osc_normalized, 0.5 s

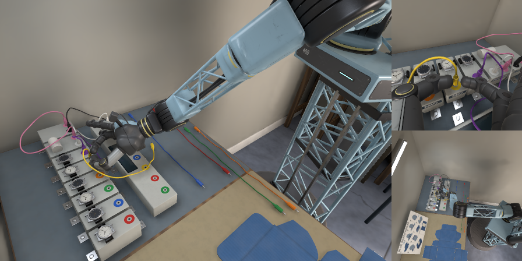R 918 110 92, 89 7 -46, 9 -100 3, 13, tips 0 -19 158, 30 123 158, 0 17 160, -30 128 154. Base. Camera 756 662 612, -22 -76 -61, -97 21 9

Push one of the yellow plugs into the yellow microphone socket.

[0.054, 0.001, 0.035, 0.000, 0.000, 0.000, 0.83, 0.000, 0.000, 0.000, 0.000, 0.000, 0.000, 0.000, -0.006, 0.000, 0.000, -0.042, 0.042, 0.000, 0.000, 0.000]
